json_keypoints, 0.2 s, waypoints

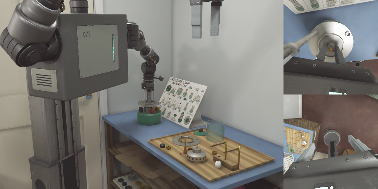R 555 -103 607, 0 0 -100, 0 -100 0, 110. L -144 802 142, 0 0 -100, 64 -76 0, 27. Base. Camera 832 -853 639, -51 83 -23, 85 52 -2
{"right": {"points": [555.3, -102.9, 727.0, 555.2, -37.7, 607.1, 555.0, -167.7, 606.9]}, "left": {"points": [-144.0, 802.2, 262.0, -128.5, 784.0, 142.1, -158.7, 819.9, 141.9]}, "base": [0.0, 0.0, 0.000]}

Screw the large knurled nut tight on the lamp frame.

{"right": {"points": [555.4, -102.5, 727.0, 555.3, -37.3, 607.1, 555.1, -167.3, 606.9]}, "left": {"points": [-143.9, 802.5, 262.7, -122.6, 779.5, 142.8, -164.5, 825.0, 142.6]}}
